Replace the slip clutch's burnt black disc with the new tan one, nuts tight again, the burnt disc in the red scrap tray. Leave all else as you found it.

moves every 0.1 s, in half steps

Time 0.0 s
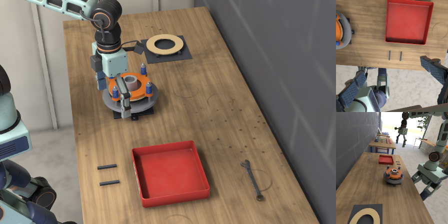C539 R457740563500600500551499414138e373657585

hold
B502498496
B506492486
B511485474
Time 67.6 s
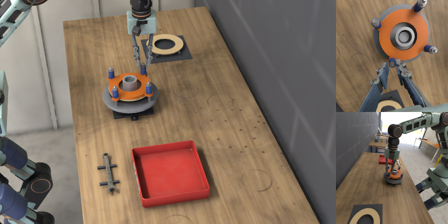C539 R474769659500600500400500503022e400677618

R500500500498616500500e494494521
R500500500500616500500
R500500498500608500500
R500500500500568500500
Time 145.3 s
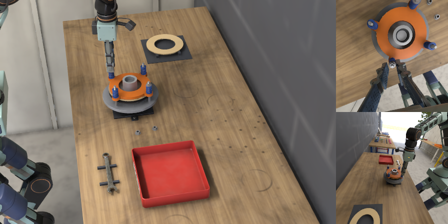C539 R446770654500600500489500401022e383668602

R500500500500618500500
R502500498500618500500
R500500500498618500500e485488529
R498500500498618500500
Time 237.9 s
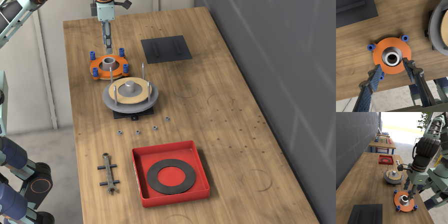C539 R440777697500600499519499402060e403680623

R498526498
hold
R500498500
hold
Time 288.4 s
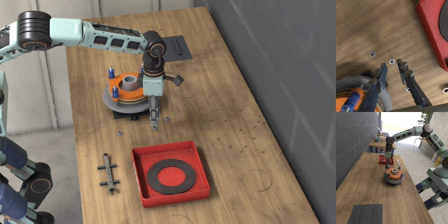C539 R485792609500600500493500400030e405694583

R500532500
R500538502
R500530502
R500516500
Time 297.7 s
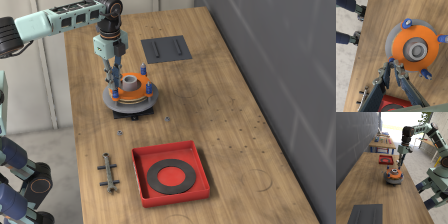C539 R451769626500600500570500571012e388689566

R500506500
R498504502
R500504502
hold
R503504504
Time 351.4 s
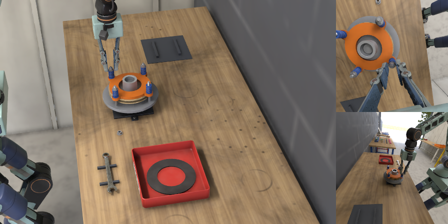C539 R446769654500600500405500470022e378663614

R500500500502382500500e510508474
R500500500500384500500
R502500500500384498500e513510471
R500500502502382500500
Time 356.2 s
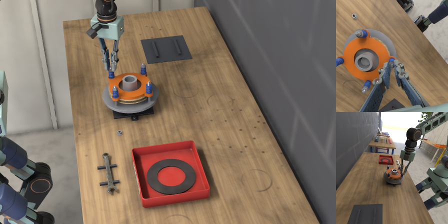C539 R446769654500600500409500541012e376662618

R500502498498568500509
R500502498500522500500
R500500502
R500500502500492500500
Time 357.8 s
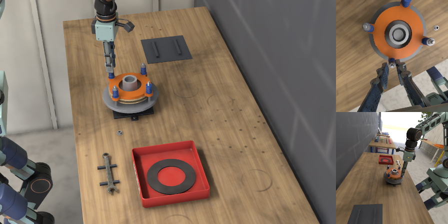C539 R446770654500600500499500400022e381666606

R500500500500386500500
R500500500500388500500e524522461
R500500502502386500500
R500500500502386500500e527528457
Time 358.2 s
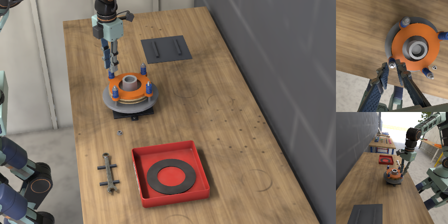C539 R446770654500600500575500434022e386670598

R500500500500386498500
R500500500500388498500e529536458
R500500500500388500500
R500500500500396500500
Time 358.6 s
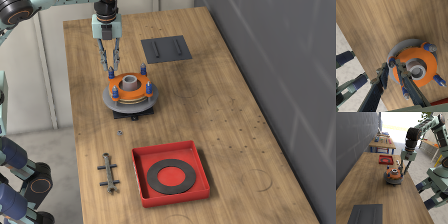C539 R446770654500600500599500515022e392678588

R500500502502436500500
R498500500500478500487
R500500500
hold
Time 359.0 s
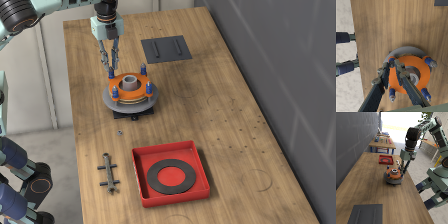C539 R446770654500600500590500543013e394680586

hold
hold
R500502500500500500495
R500502500500500500504
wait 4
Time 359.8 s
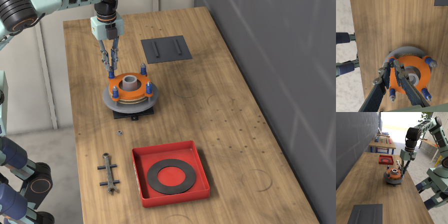C539 R446770654500600500591500542012e394680586

R500502500500544500500
R500502500500590500500e478470526
R500502500500606500500
R500502500500606502500
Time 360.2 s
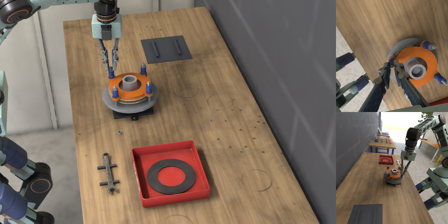C539 R446770654500600501600500490012e390675591

R500502500498606502500e477470541
R500502500498608502500
R500502500498608500500
R500502500498606500500e480480536
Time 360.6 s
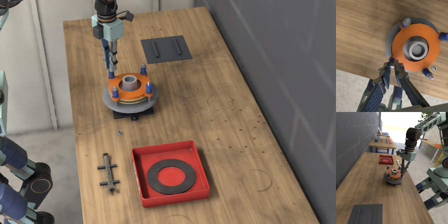C539 R446770654500600501561501421012e384669600

R500502500498606500500
R500502500498606502500
R500502500498606500500e487486531
R500502500498606500500
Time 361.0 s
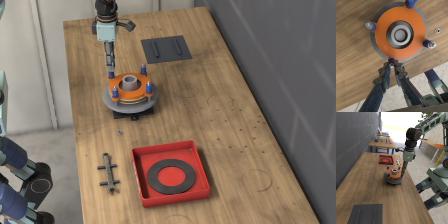C539 R446770654500600500485500401012e381665607

R500502500500606500500
R500502500500606500500
R500504500498606500500e491496520
R500504500498606502500
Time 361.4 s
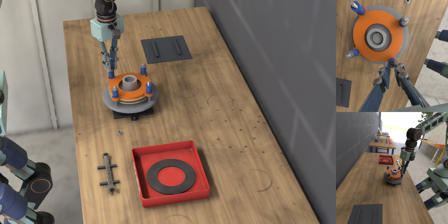C539 R446770654500600500418500443012e378663613

R500504500498606502500
R500504500498606500500
R500504500498604500500
R500504500500598500500e496496511
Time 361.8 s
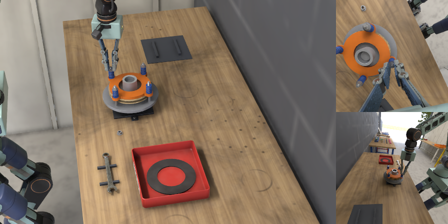C539 R446770654500600500402500520012e376662618

R500504500500560500500
R500504500500520500513
R500504500498504500500
hold
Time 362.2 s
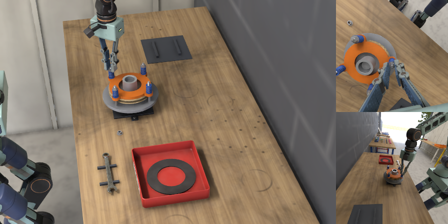C539 R446770654500600500411500546018e376662618

hold
hold
hold
R501482496
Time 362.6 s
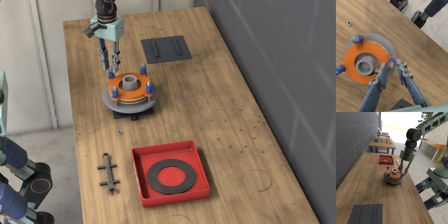C539 R446770654500600500411500545026e376662618

R502464487500494500504
R507460460502470500500
R514468430502442500500
R519484403500420500500
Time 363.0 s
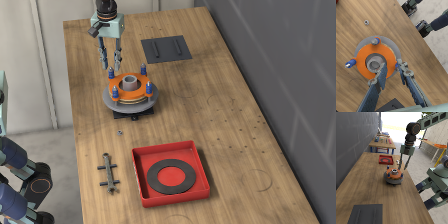C539 R448762643500600501401500517030e372660616

R521496391500408500500
R520500385500406500500
R520502385500406500500e504508453
R519508391500404498500e509512448
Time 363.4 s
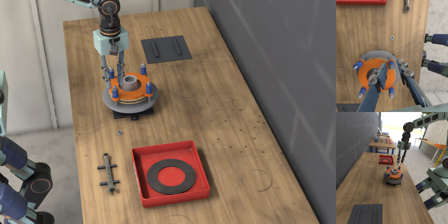C539 R452762618500600501414500448030e372661607

R519520401500406498500e513516449
R513544427500418500500
R508570454498428500500
R504594479498438498500
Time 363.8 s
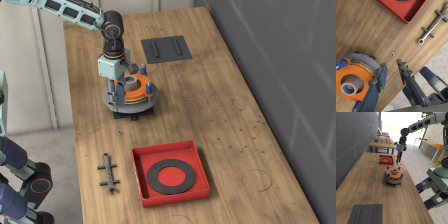C539 R455774603500600500459500409030e376666596

R499604496500444498500
R498584502500458498500
R498556502500474498500e524522477
R500526502500488498500
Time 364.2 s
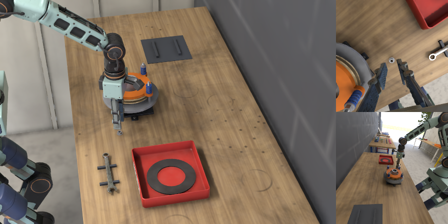C539 R455790603500600500485500401030e384672590

hold
R498500502
hold
R500502500
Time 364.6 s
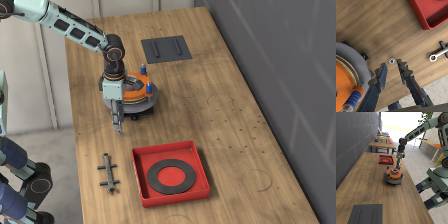C539 R455791603500600500486500401030e384672589

R500510500
R500520500
R500532500
R500538500
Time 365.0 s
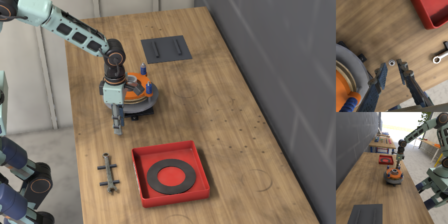C539 R455796603500600500486500401030e386673589

R500530500
R502516500500500500500
R500506500
R500502500
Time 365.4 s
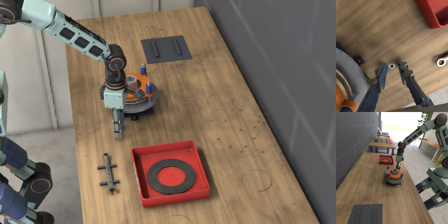C539 R455799603500600500486500401030e388675588

hold
R500500500500500500479
hold
hold
hold
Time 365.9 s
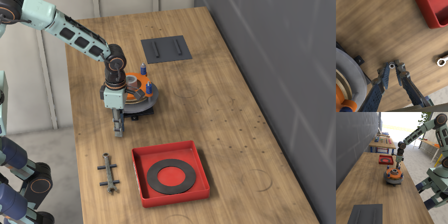C539 R455799603500600500486500401013e388675588

hold
hold
R500500500500500500495
R500500500500500500504
hold
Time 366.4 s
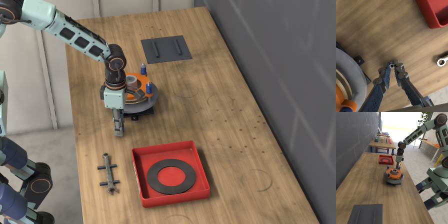C539 R455799603500600500486500401012e388675588

hold
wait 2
R500478498500486500490
R500454498500470500500
R500420500500452500500
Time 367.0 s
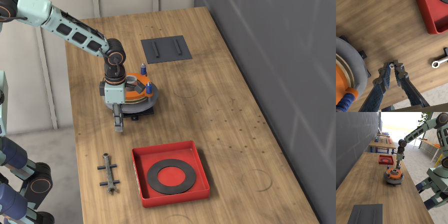C539 R455792603500600500501500400012e386674588

R502396500500434500500
R502382500500426500500e452478494
R504386501500424500500
R512406512500418502500
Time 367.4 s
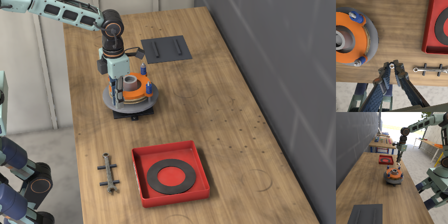C539 R456768604501600500555499416012e375668588

R523432526500414502500
R533462539500408500500
R541484548500404500500e547534477
R546496553500402500500e559544477
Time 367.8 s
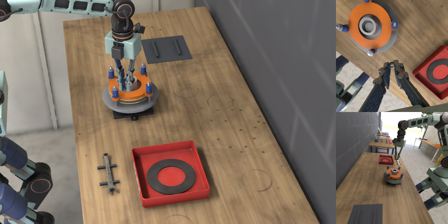C539 R463760613499600500596500472012e381672585

R549500556502400500500e565548487
R549502558502400498500e564548497
R549502558502400498500e562548505
R547502557500400498500e561548512
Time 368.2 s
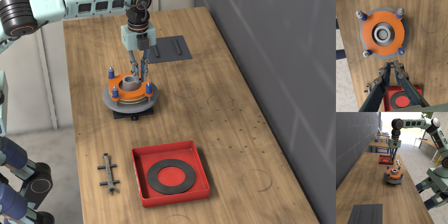C539 R474760625499600500589501546012e396683584

R542504552500408498500
R529514536502438498500
R513524516502472498500
R505522503
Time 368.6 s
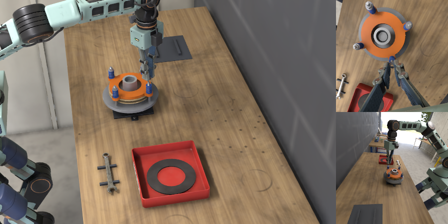C539 R479764631500600500564500577012e404691586

R500516502
R500508500
hold
hold
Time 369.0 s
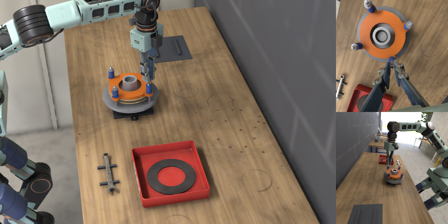C539 R479765631500600500565500576012e404691586

hold
R500500500500500500504
R500504502
R500506502
R500508502
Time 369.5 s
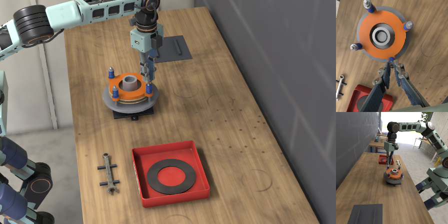C539 R479766632500600500565500576012e405691586

R498508500
R498508500
R500510502
R500510502
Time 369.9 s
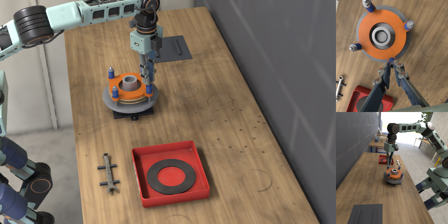C539 R479768632500600500565500576012e405692585

R500510502
hold
R500500500500500500500
hold
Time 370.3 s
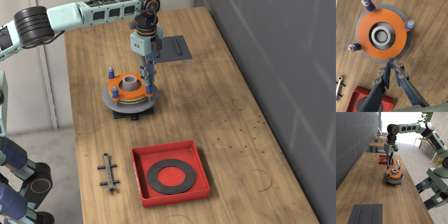C539 R479769631500600500565500576012e405692586

hold
hold
hold
hold
R500500502502508500500
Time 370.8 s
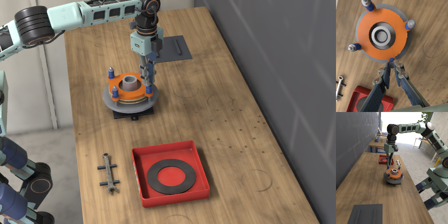C539 R479769631500600499565501576012e405692586

R500500502502546500500
R501500504500586500500
R501500504498604500500
R501500504500608502500e494480523
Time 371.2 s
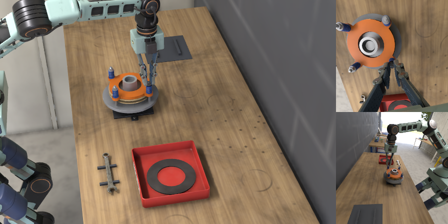C539 R479769632500600500598500522012e403688589

R500500502500608502500
R500500502500610500500
R500500502498610500500e492482526
R498502502498608500500
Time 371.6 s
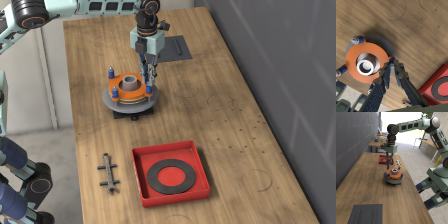C539 R479769632500600500582500443012e402684595

R498502502500608502500
R498502502500608502500
R498502502498608502500e494488523
R498502502498608500500
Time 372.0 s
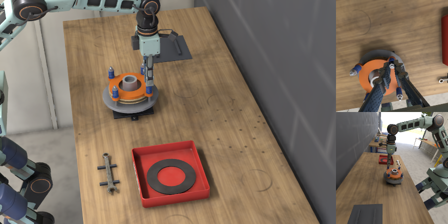C539 R479769631500600500513500401012e400680600

R498502502500608500500
R498502502500608500500
R498502502498608502500e496492523
R499502504498608502500
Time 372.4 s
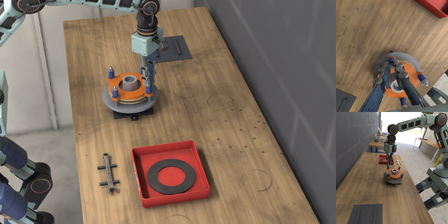C539 R479769631500600500436500423012e399677606

R499502504500608500500
R499502504500608500500
R499502504500610500500e496494521
R499502504498610500500
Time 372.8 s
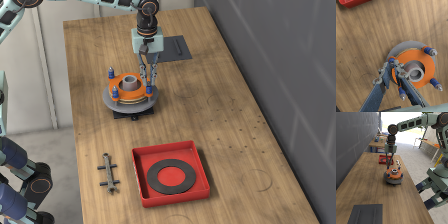C539 R479769631500600500400500496012e398676612

R499502504498608500500
R499502504500606500500
R501502504500608500500
R501502504500602500510e499498516
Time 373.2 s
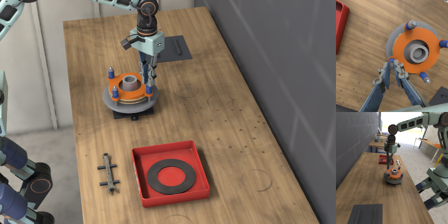C539 R479769632500600500429500570013e397675617

R500502502500562500509
R498502500498522500500
hold
R500502500500492500500
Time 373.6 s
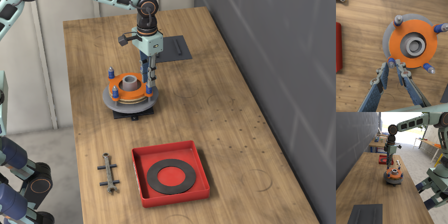C539 R479769632500600500442500582022e397674618

R500500498502450500500
R500500500500406500500
R500500500500386500500
R500500500500382502500
